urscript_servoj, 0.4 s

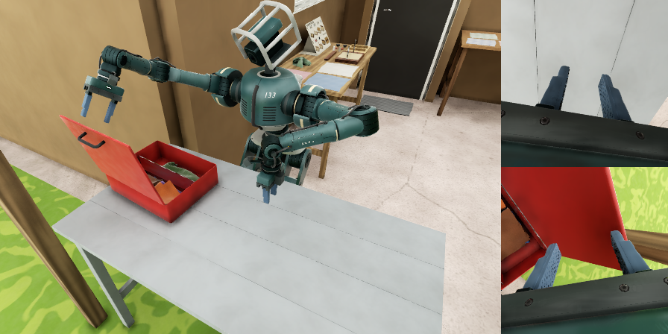R joints 116 39 -86 62 82 -83 -56, 652 -317 382, 61 -4 -79, 77 -18 61, 67. L joints 119 52 -121 109 105 -78 -39, 433 246 119, 0 -1 -100, -100 -1 0, 40. Torso joints 360. Base. Camera 1108 624 833, -66 -45 -60, -55 84 -2
servoj([2.0241, 0.6808, -1.5044, 1.0858, 1.4253, -1.4539, -0.9789]) # right
rq_move(100) # right
servoj([2.0808, 0.9114, -2.1127, 1.9083, 1.8294, -1.3538, -0.6758]) # left
rq_move(162) # left
set_torso([0.360])
set_base([0.000, 0.000, 0.0000])

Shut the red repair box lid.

servoj([2.0436, 0.6440, -1.5173, 0.9904, 1.4381, -1.3572, -1.2039]) # right
rq_move(96) # right
servoj([2.0823, 0.9116, -2.1118, 1.9081, 1.8310, -1.3555, -0.6762]) # left
